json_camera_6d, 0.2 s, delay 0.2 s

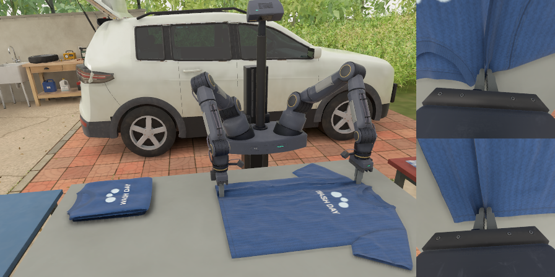R 60 246 1324, 5 92 38, 10 37 -92, 4. L 690 195 1365, 5 93 38, -10 -37 92, 4. Base. Camera 747, -5 -93 -38
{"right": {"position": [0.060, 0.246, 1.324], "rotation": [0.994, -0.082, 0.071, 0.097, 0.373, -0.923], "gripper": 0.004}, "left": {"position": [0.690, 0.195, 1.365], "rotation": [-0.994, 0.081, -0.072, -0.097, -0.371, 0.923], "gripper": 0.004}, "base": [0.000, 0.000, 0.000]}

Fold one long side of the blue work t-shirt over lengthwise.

{"right": {"position": [0.055, 0.201, 1.306], "rotation": [0.994, -0.082, 0.072, 0.098, 0.374, -0.922], "gripper": 0.000}, "left": {"position": [0.690, 0.149, 1.347], "rotation": [-0.994, 0.081, -0.072, -0.097, -0.371, 0.923], "gripper": 0.000}, "base": [0.000, 0.000, 0.000]}
